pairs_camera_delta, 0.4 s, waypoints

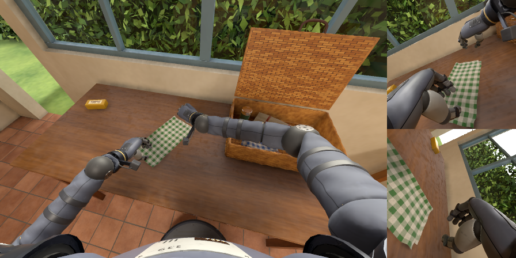R -35 -61 776, 9 5 99, -80 -59 10, 30, tips 15 24 124, 21 70 126, 4 70 125, -13 70 121, -28 72 109. L -203 101 649, 28 40 87, -9 92 -39, 30, tips 15 -24 124, 21 -70 126, 4 -69 125, -13 -70 121, -28 -72 109. Base. Head 0 52. Camera 685, 0 -62 -79

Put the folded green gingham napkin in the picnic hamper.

R: position x=-1 y=+1 z=-2 rotation rx=-0.5 ry=+0.1 rz=+1.8 grip=+4 thumb thumb_x=+0 thumb_y=-4 thumb_z=+0 index index_x=+0 index_y=+4 index_z=+0 middle middle_x=+0 middle_y=+4 middle_z=+0 ring ring_x=+0 ring_y=+4 ring_z=+0 little little_x=+0 little_y=+4 little_z=+0 | L: position x=+0 y=-3 z=+2 rotation rx=-0.3 ry=+0.3 rz=+0.7 grip=+4 thumb thumb_x=+0 thumb_y=+4 thumb_z=+0 index index_x=+0 index_y=-4 index_z=+0 middle middle_x=+0 middle_y=-4 middle_z=+0 ring ring_x=+0 ring_y=-4 ring_z=+0 little little_x=+0 little_y=-4 little_z=+0 | base forward=+0 left=+0 turn_left=+0.0
